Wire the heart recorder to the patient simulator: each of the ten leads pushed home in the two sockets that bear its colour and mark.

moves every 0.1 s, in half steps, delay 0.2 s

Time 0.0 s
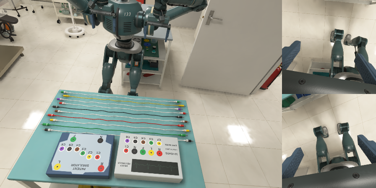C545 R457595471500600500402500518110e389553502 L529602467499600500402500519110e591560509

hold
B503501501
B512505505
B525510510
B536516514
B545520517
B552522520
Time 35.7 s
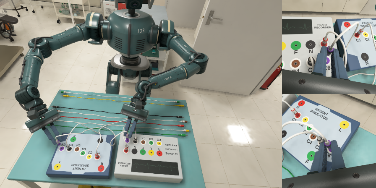C545 R430653328550570449428501431011e384608430 L498650337475566429406499533010e577601411

hold
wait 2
R500502500
hold
R502502499
hold
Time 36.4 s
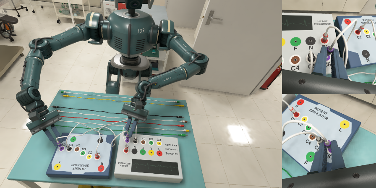C545 R430654328550570449428501431011e385608429 L499651338475566429406499533010e578602411

hold
hold
R498506501 L501508502
R498512501 L499516502
R500514500 L500516500
R502510499 L500510500
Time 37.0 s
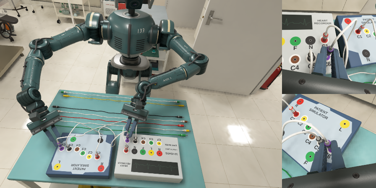C545 R430655328550570449428501431011e385609429 L499652339475566429406499533010e578602411

R499508498 L501508502
R499508498 L501510502
R500508500 L500510500
R500510500 L499508498
L500506500
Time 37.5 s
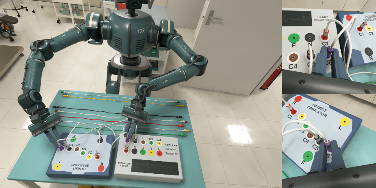C545 R430658327550570449428501431011e385610429 L498655339475566429406499533010e578604411

hold
hold
R500516500503500503500 L500516500504500499500
R501528502 L500526500506500498500
R501536502506500505500 L500532500506500498500
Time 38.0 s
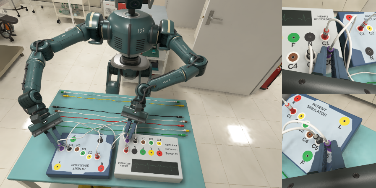C545 R430659328550570449428500431011e385611429 L498655339475566429406499533010e578605411

R501540502 L501538502506500498500
R501546502507500504500 L501542502508500498500
R499550502 L501542502510500497500
R499544502
R501542502
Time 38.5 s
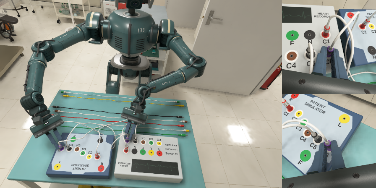C545 R430661327548570448427499431011e386612428 L498658339475566429406499533010e577607411

R501530502 L501530502508500498500
R501518502507498502500 L500516500e500492500
R501506502504498501500 L500506500504500499500e498490499
R500498500502500499500 L500498500500500500500
L500496500
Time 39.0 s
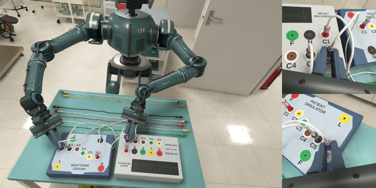C545 R430661327549570449428500431011e386612429 L498658339475567430406499533010e577606411

R500496500500500500500
hold
hold
R501496502500500500510 L500496500498500501510
R501496502500500500508 L500496500498500501508
hold
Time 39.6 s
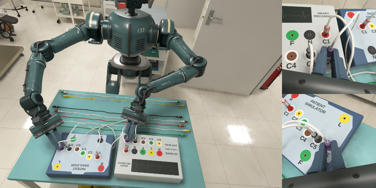C545 R430661327549571449428500431011e386612429 L498658339475567430406499533010e577606411

hold
R495498504 L504496507
R489486512 L508484519
R480466523501498504500 L516462533503502497500
R469444536505496509500 L526440553507506489500
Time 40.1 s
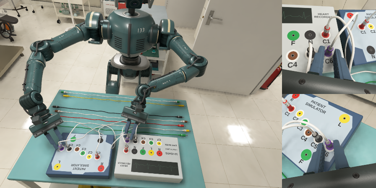C545 R429660328549571449428500431019e385611429 L499656340475566429406499533018e578605411

R464438546511492522500 L541434561514514477500
R464446553517486537500e487438512 L553446559524522463500e521462514
R467460556520482546507e499438504 L564464552532526455507e517434520
R468474560523480547500e503448503 L569482548534528454500e510428520
R468484566523480547500 L572488545534528454500
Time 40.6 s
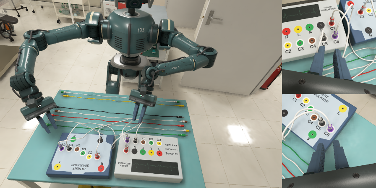C545 R421646340536584459434492425019e379601435 L509642354482579442412513545018e587595416

R470492568523482549500 L574498544534530452500
R471502569523482549500 L576504544534530452500
R473506569523480549500 L576508544534528452500
R473508569523480547500 L575512542534528452500
R474510566523482547500e510476497 L577514539533528450500
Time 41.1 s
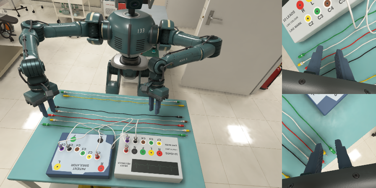C545 R413643358499598482454483413026e379590436 L529640366509595470438528573025e589583420

R474514566521482550500e513476494 L574518538534528452500
R477516568521480550500 L574520538532528453500
R476522566523482547500 L574524536532528453500e488496495
R477526563523482547500 L571528535532528453500e488498493
R478536559523482547500 L569538533532528453500
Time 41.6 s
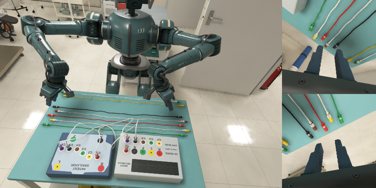C545 R406647376456590497478486403026e381584435 L550645377546588491474523594025e588581420

R480550552522482546500 L566552532530528455500
R485562540517486537500 L552564526524522463500
R492566523511492522500 L532572515514512479500
R497556509505498509500 L514566506506506492500
R499538502 L505546503501502498500
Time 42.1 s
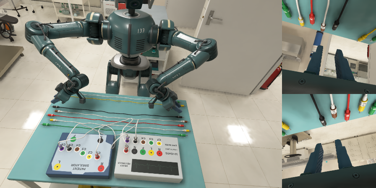C545 R401660390425566502496499400026e387588429 L566659385575566497502502600025e584585416

R501522502 L501524502
hold
hold
hold
R499500498
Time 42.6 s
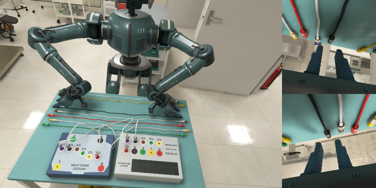C545 R401668391424564503496500400026e389593426 L567668386577564497504500600025e583592414

R498500499500500500494 L500502500500500500494
R492504500 L508506500e498494501
R484510503e495498504 L515512500e505500503
R484524501500498500500 L513522500e504508501
R487534500 L511534501e501520498
R494530502 L506530500e497516497
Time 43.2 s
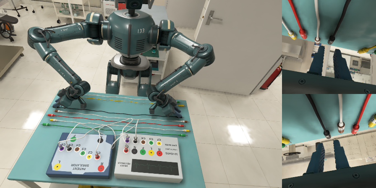C545 R399669391424564503496500400020e389593427 L569669386577564497504500600019e583592414

R500520500 L502518499e499510498
L499508498
R500506500
hold
R500506500500500500481 L500504500501502502480
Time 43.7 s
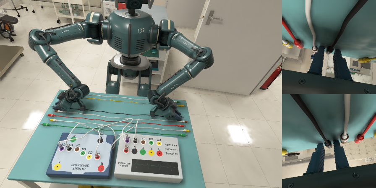C545 R397674391423564502497500400020e389596426 L570674386577564497503500600020e583595414

hold
hold
hold
L499504498500500500500
hold
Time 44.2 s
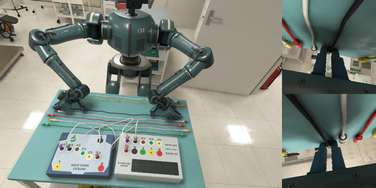C545 R397674390423564501497499400011e389596426 L570674386577564497504500600011e583595414

hold
R499488504 L499486496
R502464501503502497500 L496462495499500502500
R510424493495506489500 L491424492497496511500
R523400487488512481500 L485398486496494522500
R537400478479520467500 L473396475493490538500e539440538
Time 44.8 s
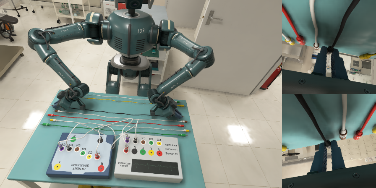C545 R397671390424564503497500400011e388594427 L570671385576565497504500600010e584593415

R551412468472526456500e480460531 L464408463490488549500
R564428457468530451500e489472520 L452420452489486553500
R577444451468532451500e498486507 L445434442490486555500
R585462449468532451500e504494499 L437452431490488557500
R588474446466530450500e503500497 L434466426488488556500
